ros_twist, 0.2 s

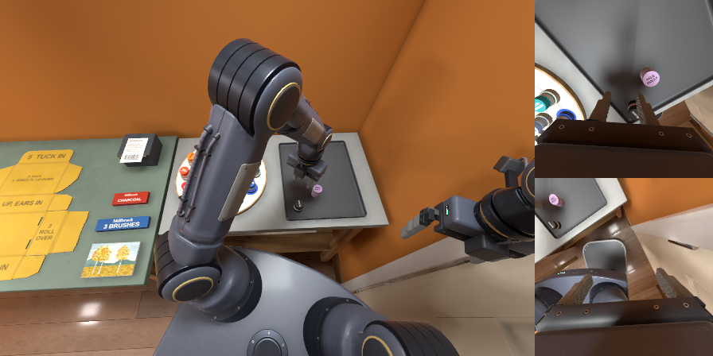R 262 -229 313, 0 0 -100, 0 -100 0, 110. L 439 63 88, 0 0 -100, -27 -96 0, 44. Base. Head 22 58. Camera 36 25 729, 49 20 -85, 38 -93 0

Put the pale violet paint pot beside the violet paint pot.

right_twist: {linear: {x: 0.000, y: 0.000, z: 0.000}, angular: {x: 0.00, y: 0.00, z: 0.00}}
right_gripper: {position: 0.110}
left_twist: {linear: {x: 0.043, y: -0.185, z: -0.033}, angular: {x: 0.03, y: 0.01, z: -0.14}}
left_gripper: {position: 0.044}
cmd_vel: {linear: {x: 0.000, y: 0.000}, angular: {z: 0.00}}
head: {pan: 0.00, tilt: 0.00}
